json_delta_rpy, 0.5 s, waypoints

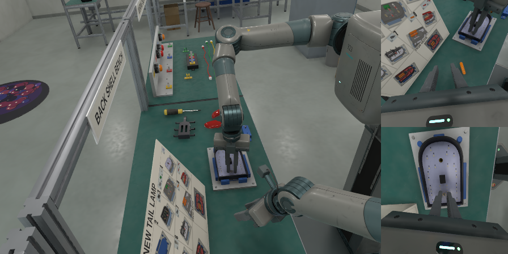R 543 30 895, 0 0 -100, -97 24 0, 16. L 549 289 974, 36 -47 -81, -79 -61 0, 40. Base. Camera 671 804 1705, 2 -80 -60, -99 5 -10

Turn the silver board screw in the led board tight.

{"right": {"position": {"x": -0.5, "y": 0.0, "z": 0.1}, "rotation": {"roll": -0.1, "pitch": 0.0, "yaw": -22.8}, "grip": 0.00}, "left": {"position": {"x": -0.1, "y": 0.0, "z": -0.2}}, "base": {"forward": 0.1, "left": 0.0, "turn_left": 0.0}}
